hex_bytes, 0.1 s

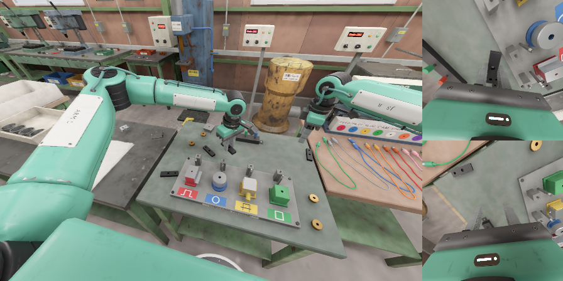R 377 386 436, -1 100 0, -50 0 -87, 51. L 77 448 434, -1 100 -1, -82 -1 -58, 22. Base. Camera 558, 0 69 73, 100 0 0

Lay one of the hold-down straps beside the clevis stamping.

80080080080080080088E8957F37E28088058E6FFF800800800
